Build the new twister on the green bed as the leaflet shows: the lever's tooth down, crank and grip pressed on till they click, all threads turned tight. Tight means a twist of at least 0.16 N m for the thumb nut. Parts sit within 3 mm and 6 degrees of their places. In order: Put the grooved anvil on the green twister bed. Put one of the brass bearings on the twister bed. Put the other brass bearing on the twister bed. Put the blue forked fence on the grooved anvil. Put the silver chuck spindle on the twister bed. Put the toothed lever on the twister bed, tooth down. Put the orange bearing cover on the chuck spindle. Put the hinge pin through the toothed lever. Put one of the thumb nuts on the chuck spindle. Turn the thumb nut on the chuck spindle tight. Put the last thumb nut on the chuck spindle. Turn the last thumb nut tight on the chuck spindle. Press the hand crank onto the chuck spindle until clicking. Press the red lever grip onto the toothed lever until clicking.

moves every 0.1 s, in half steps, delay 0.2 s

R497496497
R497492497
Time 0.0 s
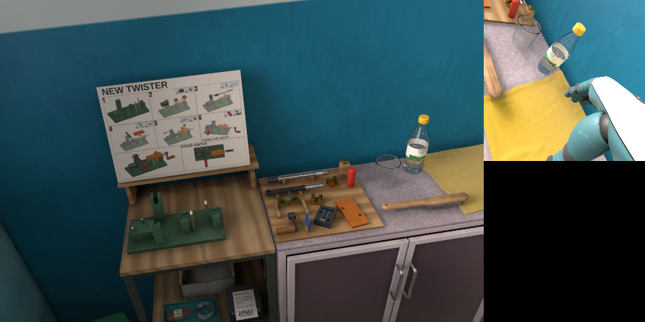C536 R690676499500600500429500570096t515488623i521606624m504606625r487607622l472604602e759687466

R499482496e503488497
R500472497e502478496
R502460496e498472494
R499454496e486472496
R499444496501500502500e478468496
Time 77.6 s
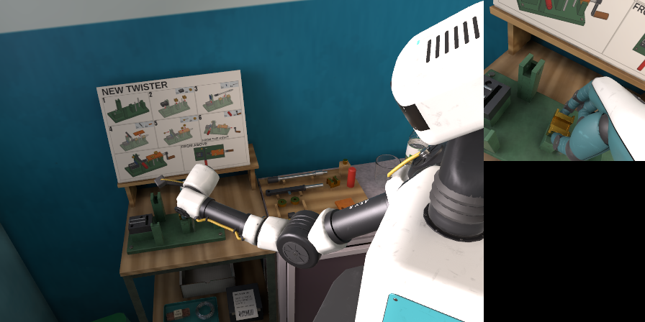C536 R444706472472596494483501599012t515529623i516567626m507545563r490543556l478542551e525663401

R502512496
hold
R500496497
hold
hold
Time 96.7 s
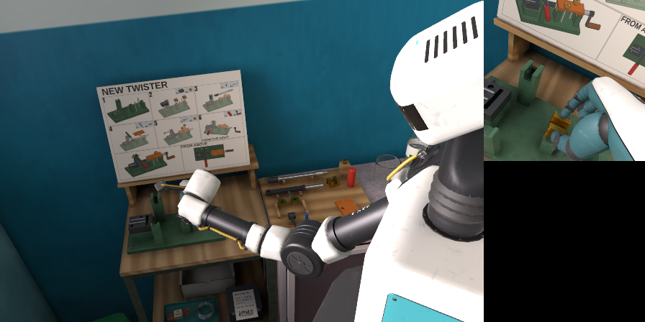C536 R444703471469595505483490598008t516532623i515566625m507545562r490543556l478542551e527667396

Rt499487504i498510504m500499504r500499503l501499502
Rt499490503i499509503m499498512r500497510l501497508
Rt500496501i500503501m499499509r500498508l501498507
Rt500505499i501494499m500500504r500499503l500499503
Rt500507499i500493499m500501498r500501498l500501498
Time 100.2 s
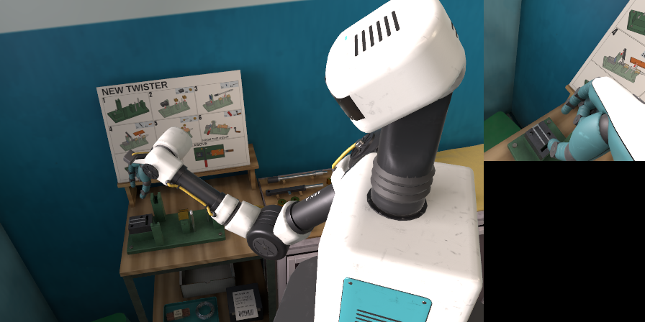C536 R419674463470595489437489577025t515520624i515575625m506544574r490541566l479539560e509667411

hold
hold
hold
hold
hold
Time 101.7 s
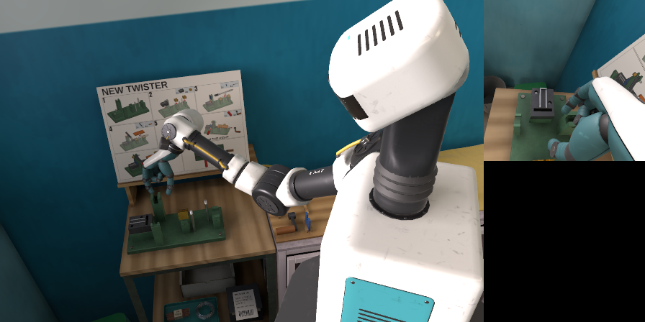C536 R432687475504595468402509517025t515520624i515575625m506544574r490541566l479539560e514653437

R542548503491468514500
R529548490494482508500
R515534484497490505500
hold
R502498496
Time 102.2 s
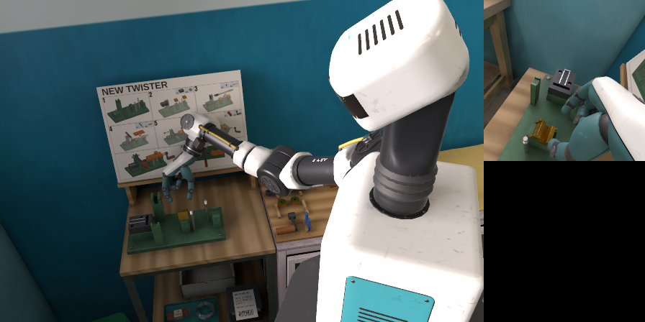C536 R442697478506592461401501487025t515520624i515575625m506544574r490541566l479539560e516649443

hold
hold
R504514489502502499500
R506532479
R507544475
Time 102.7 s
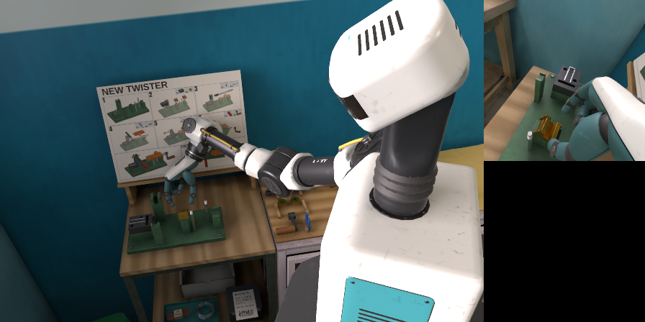C536 R443699477506592461401500485025t515520624i515575625m506544574r490541566l479539560e516650443

R504538478
R502522485
hold
hold
R503496497
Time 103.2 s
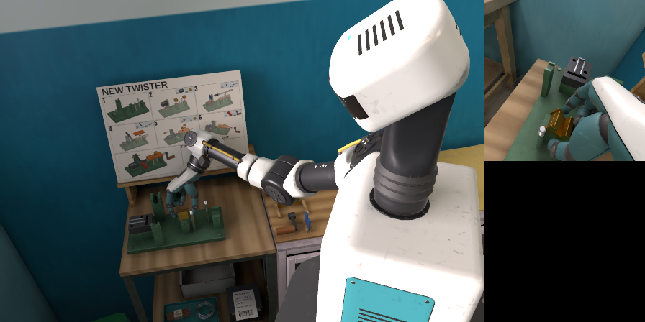C536 R443708473506592461401500486025t515520624i515575625m506544574r490541566l479539560e518654440

hold
Rt500504500i500495500
hold
Ri500495500
Rt500503501i500495500
Ri500495500
Rt499503500i500495500
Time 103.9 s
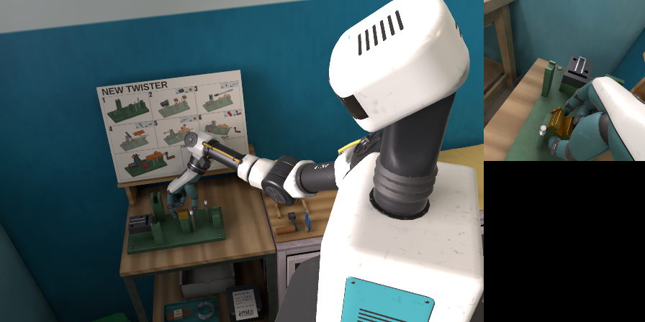C536 R443709473506592461401500486019t516523624i515570625m506544574r490541566l479539560e518654440

Rt499505500i500499500
Rt500506500
Rt500504499i500494499
Rt501509497i502486496m500500497r500500498l500500498
Rt501515495i503480494r500500497
Rt501516495m500500497l501500497
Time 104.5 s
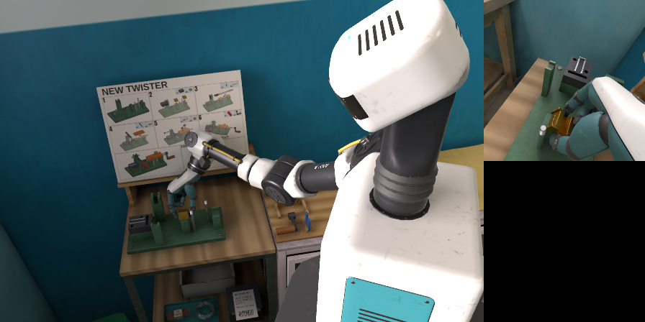C536 R443708473506592461401500486014t515527625i515568626m506544574r490541566l479539560e518654440

Rt501517495m500500497r500500497
Rm500500497r500500497l501501498
Rm500500497l500500498
Rm500500497r500500497l500500498
hold
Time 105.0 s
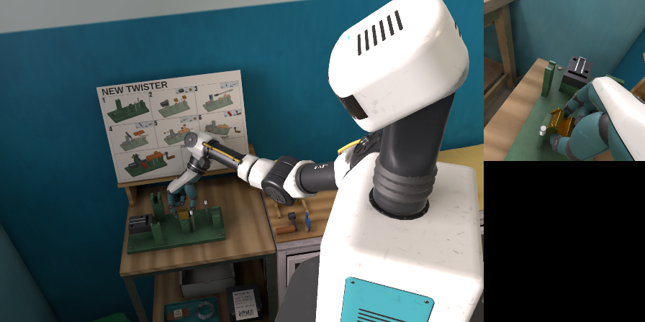C536 R443709473506592461401500486012t515527624i515566625m507544569r490541562l479540556e518654440

R502494496m500500497r500500497l500501498
R502484496502500499500
R502476496503500500500t502517495m500500497r499501498l500501498
R502474496511500501500
R502480493521500503500
R501486492528500505500m500501499r500501499l500501499
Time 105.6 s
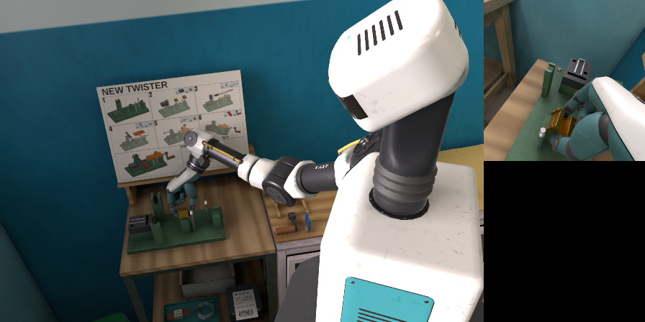C536 R443707473506592462401501486012t515527624i515566625m507544564r490541558l479541553e519655440

R502492490531500505500
R502494490531500505500
R501496492531500505500r500501499
R501498492528500505500
R502500493524500503500
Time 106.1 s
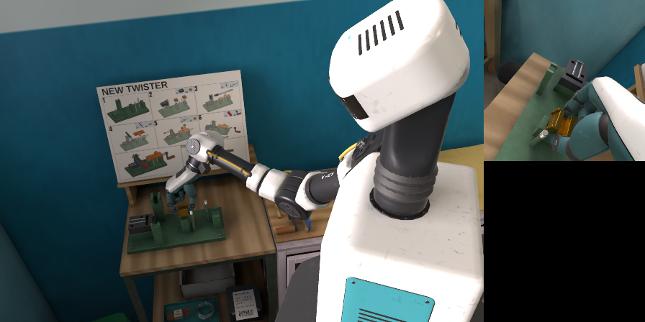C536 R443705473503599486401501486013t515527624i515566625m507545563r490542556l478542551e527665434

R502500496514500501500
hold
R500496497501500502500
hold
hold
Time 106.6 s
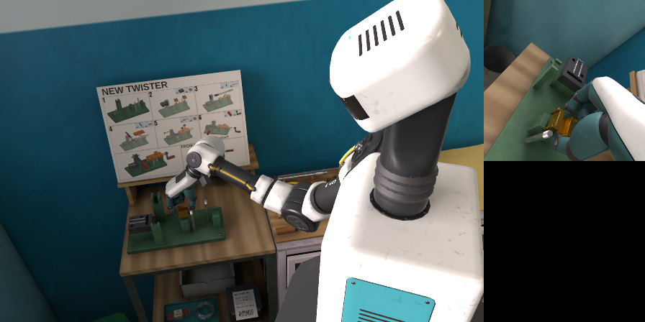C536 R443706472501600500401501486013t515527624i515566625m507545563r490543556l478542551e529668431

hold
R502500496
R502502496501500502500
R500502497
R500500497
R500500497
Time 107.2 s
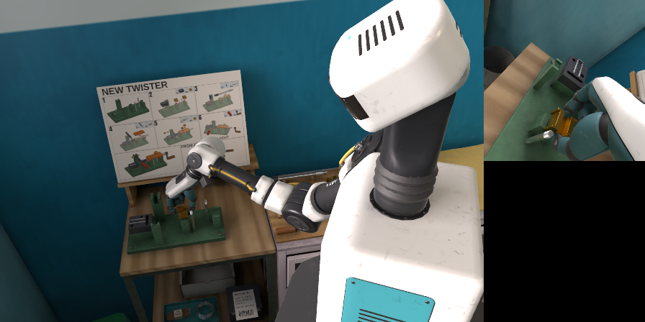C536 R443706472500600500401500486013t515527624i515566625m507545563r490543556l478542551e530669431

R503500497
R503502497
R502504499
R500504497
R500504497
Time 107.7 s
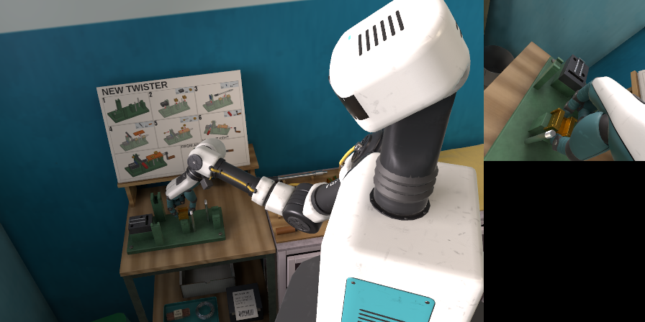C536 R443708472500600500401500486013t515527624i515566625m507545563r490543556l478542551e530669430

R502504496
R502504496
R500496497
hold
hold
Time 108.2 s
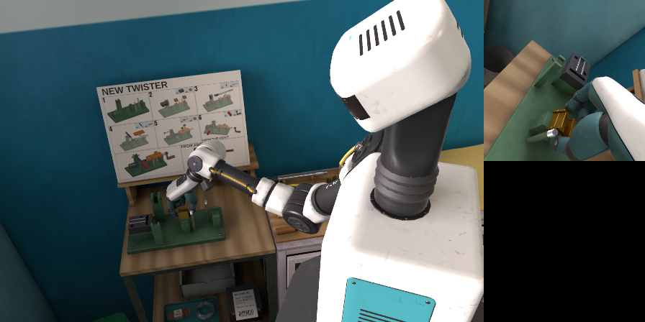C536 R443708472499600500401500486013t515527624i515566625m507545563r490543556l478542551e530669430

hold
hold
hold
R502494496507500502500
R502492496514500501500
R503492495518500503500
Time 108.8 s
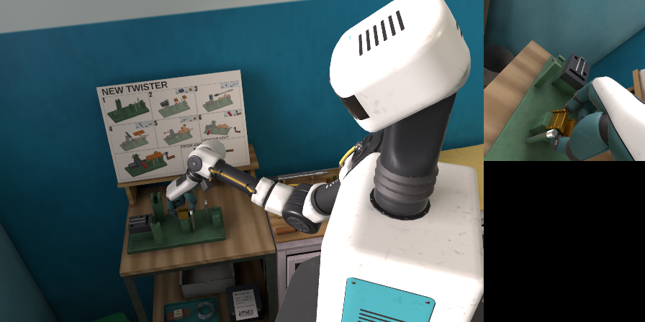C536 R443708473500600500401500486013t515527624i515566625m507545563r490543556l478542551e530669430

R503492495518500503500
R503494495518500503500
R502492496518500503500t503517496
hold
R500494497506500500500
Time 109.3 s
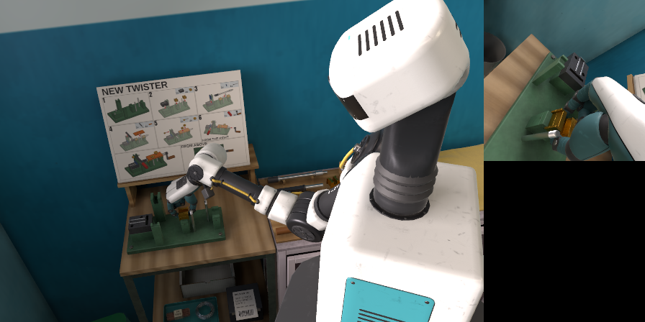C536 R443708472498599515401500486013t515527624i515566625m507545563r490543556l478542551e532672426

hold
hold
hold
R503498497
R503500497503500500500
R503500497
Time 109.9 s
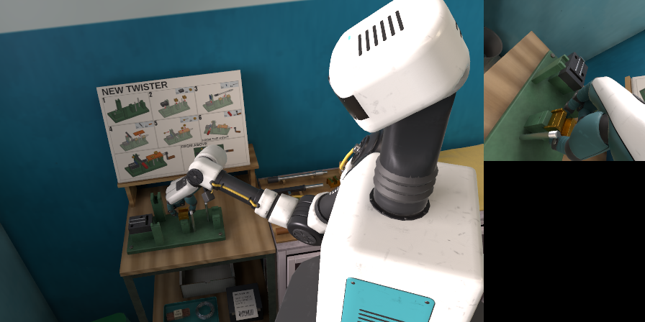C536 R443707473497598519401500486013t517527625i516566625m507545563r490543556l478542551e532673425

R503502497504498499500
R502502499
R502504499503500500500
R502502499t501517495
R502502496
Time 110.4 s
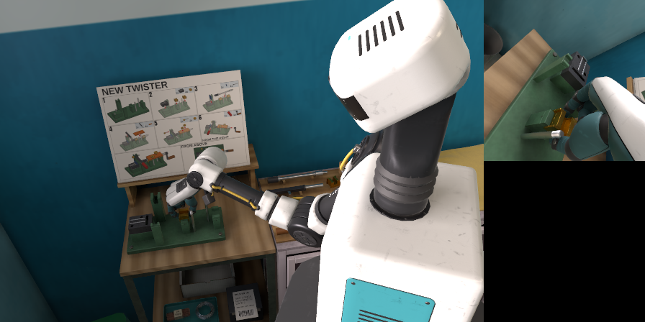C536 R443709472498598521401501485013t517527625i516566625m507545563r490543556l478542551e532674424

R503502497
R502502499
hold
R500496497
hold
hold
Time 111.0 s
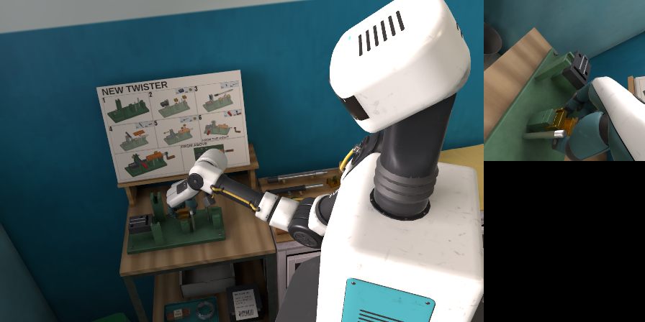C536 R443710472497598521401500485013t516528624i516566625m507545563r490543556l478542551e532674423

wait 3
Rt501513496i502486496
Rt500505499i500495499
Rt500499500i500501500
R503496497t500497500i500503500
Rt500496500i500505500
Rt500495500i500505500m500499505r500498503l500500502
Rt500497500m500498507r500498506l500499504
Rt499499500i500501500m500499509r500499505
Rr500500503l501498505
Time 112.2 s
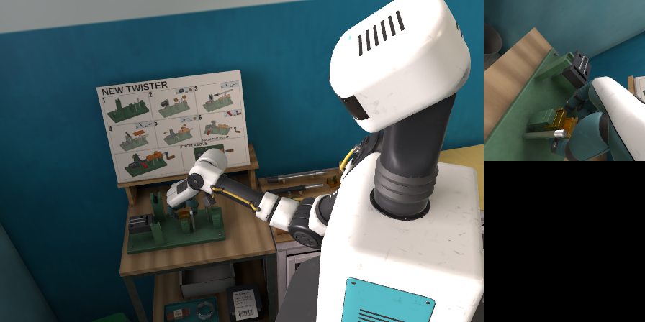C536 R444710472497598521401500485021t516522625i515572626m507544565r490541557l478542552e533674423

Rm499501504r500500502
Rr500500502
Rr500500502l500500502
Rm500500501r500500502
Rr500500502
